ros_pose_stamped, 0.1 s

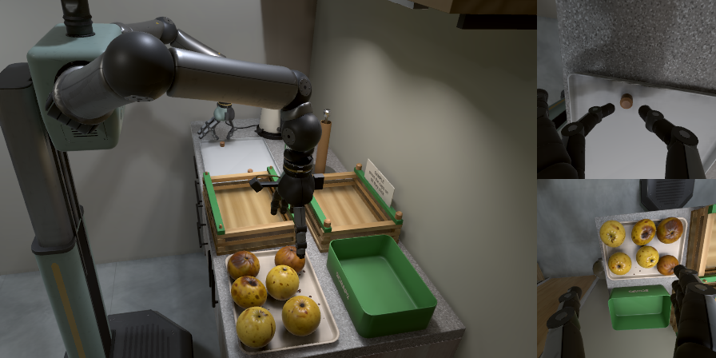R 505 -453 302, 0 0 -100, 0 100 0, 126, tips 0 -75 145, 23 74 147, 0 74 147, -23 74 147. L 467 530 51, -7 0 -100, 99 9 -7, 33, tips 0 27 145, 23 -102 129, 0 -24 147, -23 -103 129. Base. Camera 278 -1125 863, 21 83 -53, 98 -21 5
right_pose: {position: {x: 0.5047, y: -0.4526, z: 0.3021}, orientation: {x: 0.000, y: -1.000, z: 0.000, w: 0.001}}
right_gripper: {position: 0.1261}
right_thumb: {thumb_x: 0.0000, thumb_y: -0.0753, thumb_z: 0.1451}
right_index: {index_x: 0.0230, index_y: 0.0737, index_z: 0.1467}
right_middle: {middle_x: 0.0000, middle_y: 0.0737, middle_z: 0.1467}
right_ring: {ring_x: -0.0230, ring_y: 0.0737, ring_z: 0.1467}
left_pose: {position: {x: 0.4673, y: 0.5302, z: 0.0509}, orientation: {x: -0.675, y: -0.737, z: 0.024, w: 0.027}}
left_gripper: {position: 0.0334}
left_thumb: {thumb_x: 0.0000, thumb_y: 0.0266, thumb_z: 0.1449}
left_index: {index_x: 0.0230, index_y: -0.1022, index_z: 0.1290}
left_middle: {middle_x: 0.0000, middle_y: -0.0245, middle_z: 0.1469}
left_ring: {ring_x: -0.0230, ring_y: -0.1029, ring_z: 0.1287}
base: {forward: 0.0000, left: 0.0000, turn_left: 0.000}

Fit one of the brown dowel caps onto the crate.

right_pose: {position: {x: 0.5047, y: -0.4527, z: 0.3021}, orientation: {x: 0.000, y: -1.000, z: -0.001, w: 0.001}}
left_pose: {position: {x: 0.4661, y: 0.5290, z: 0.0430}, orientation: {x: -0.671, y: -0.741, z: 0.027, w: 0.022}}
left_gripper: {position: 0.0268}
left_thumb: {thumb_x: 0.0000, thumb_y: 0.0226, thumb_z: 0.1449}
left_index: {index_x: 0.0230, index_y: -0.1023, index_z: 0.1289}
left_middle: {middle_x: 0.0000, middle_y: -0.0195, middle_z: 0.1469}
left_ring: {ring_x: -0.0230, ring_y: -0.1025, ring_z: 0.1283}
